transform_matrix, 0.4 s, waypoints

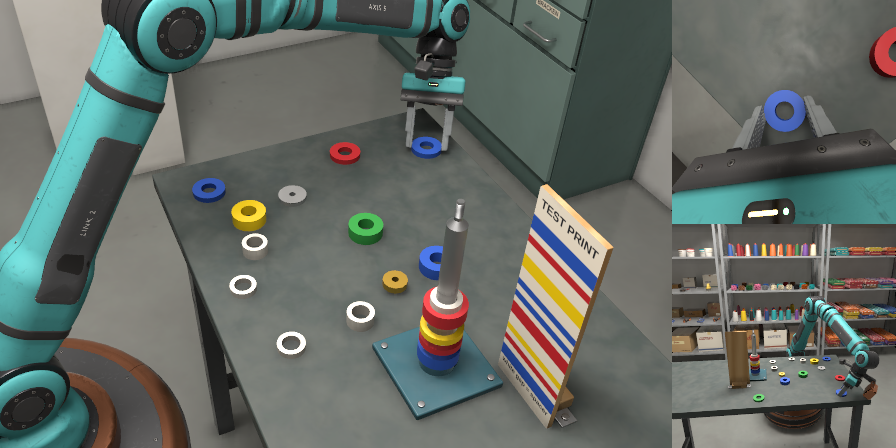R 854 26 17, -29 -35 -89, -77 64 0, 54. Camera 119 -851 812, 39 64 -66, 85 -52 1
matrix: -0.570 -0.768 -0.291 0.854 -0.686 0.640 -0.345 0.026 0.452 0.003 -0.892 0.017; gripper: 0.054

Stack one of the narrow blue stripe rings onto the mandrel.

matrix: -0.570 -0.768 -0.290 0.852 -0.687 0.640 -0.344 0.024 0.450 0.003 -0.893 0.042; gripper: 0.045
